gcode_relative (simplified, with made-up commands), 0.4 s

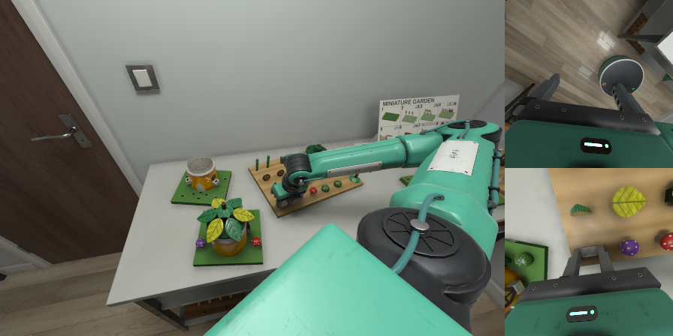R 384 -408 36, 18 -5 -98, -26 -97 0, 33. L 359 502 314, 0 0 -100, 0 -100 0, 110. Base. Head -38 42. Camera 118 -51 600, 58 -46 -67, -61 -79 0

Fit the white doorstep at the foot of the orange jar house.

T1 G91 G1 X17.7 Y8.8 Z50.8 A0.0 B0.1 C-0.5 S22.2
T2 G91 G1 X-0.3 Y-0.2 Z0.1
